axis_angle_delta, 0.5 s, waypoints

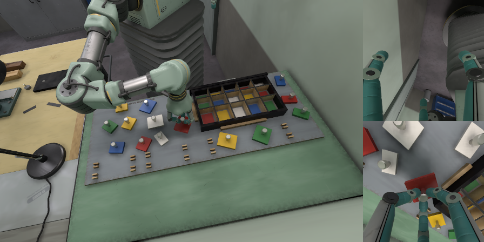R 412 -316 102, 1 0 -100, 45 89 0, 14, tips 0 -15 146, 13 7 146, -14 8 146. L 263 158 353, -12 39 -91, 4 -92 -39, 142, tips 0 82 147, 71 -41 147, -71 -41 147. Base. Camera 690 -552 679, -41 33 -85, 75 65 -11

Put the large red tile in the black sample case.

right position: 5.4 10.0 1.2; rotation: 0.00 0.01 1.00 29.4; gripper: 0.0; thumb: 0.0 1.2 -0.5; index: -1.6 -0.9 -0.9; middle: 1.5 -0.8 -0.8
left position: 0.0 0.0 0.0
base: 0.0 0.0 0.0
